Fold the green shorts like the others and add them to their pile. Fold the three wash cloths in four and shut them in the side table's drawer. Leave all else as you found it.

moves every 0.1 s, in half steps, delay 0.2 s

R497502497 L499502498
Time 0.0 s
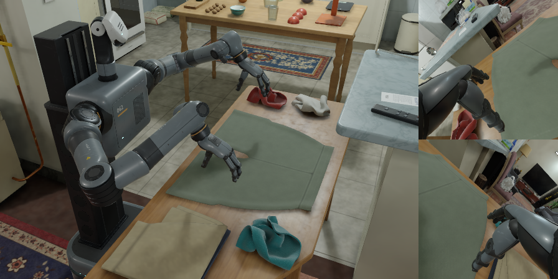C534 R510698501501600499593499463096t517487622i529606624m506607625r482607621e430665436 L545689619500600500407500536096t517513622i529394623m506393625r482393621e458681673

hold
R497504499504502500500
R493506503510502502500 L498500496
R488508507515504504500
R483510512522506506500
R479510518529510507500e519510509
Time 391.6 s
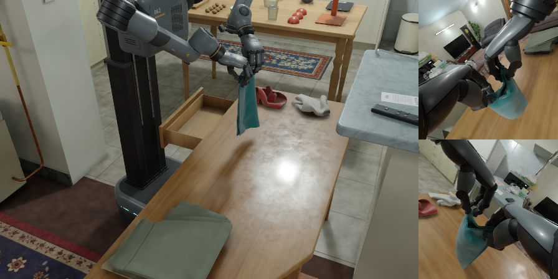C534 R531660586520598508598481490000t520544621i525561625m506560624r487555621e436580531 L541658602500598479453519586001t515460623i524443625m506443626r487451621e548586718

hold
hold
hold
hold
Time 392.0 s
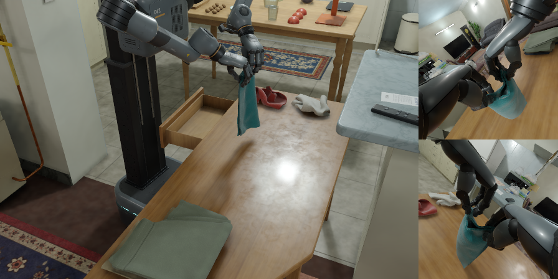C534 R531660586520598508598481490000t520544621i525561625m506560624r487555621e436580531 L541658602500598479453519586001t515460623i524443625m506443626r487451621e548586718

hold
hold
hold
hold
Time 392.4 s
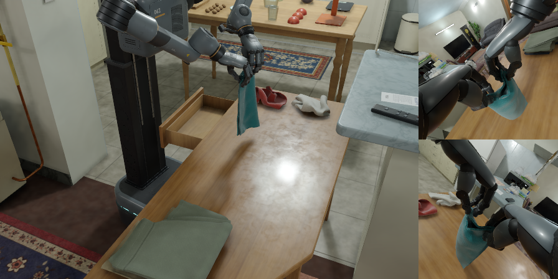C534 R531660586520598508598481490000t520544621i525561625m506560624r487555621e436580531 L541658602500598479453519586001t515460623i524443625m506443626r487451621e548586718

hold
hold
B495500502
B484500505
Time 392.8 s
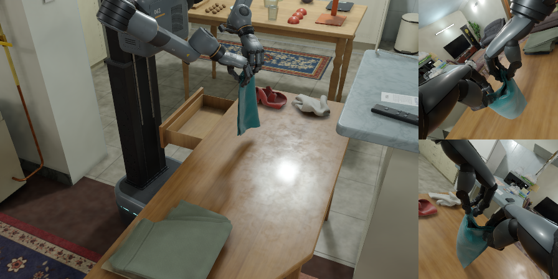C534 R531660586520598508598481490000t520544621i525561625m506560624r487555621e436580531 L541658602500598479453519586001t515460623i524443625m506443626r487451621e548586718

B471500510
L493496510499500498500 B459499516
B449499520
B442499521
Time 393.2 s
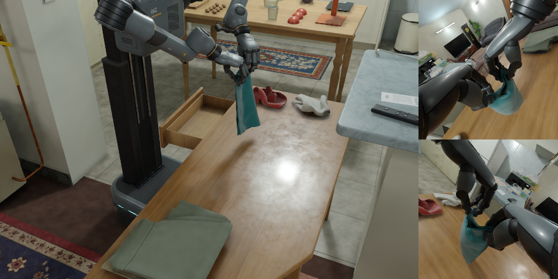C534 R526661592520598509598481491000t520544621i525561625m506560624r487555621e432580535 L536659608500598479451518585001t515460623i524443625m506443626r487451621e542586723

B437499521
B437499523
L501500502 B439499523
B443499521
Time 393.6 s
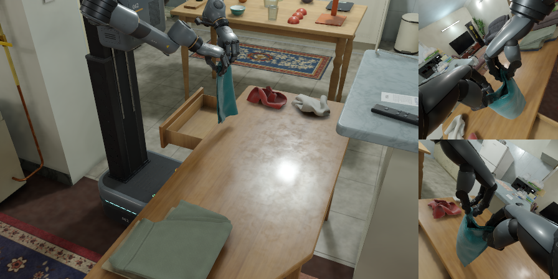C534 R507660612519598510598481498000t520544621i525561625m506559624r487555621e419580548 L516658629502598479446519582001t515460623i524443625m506443626r487451621e517586742

B451499518
L504502498 B462499513
B474499509
B487500503
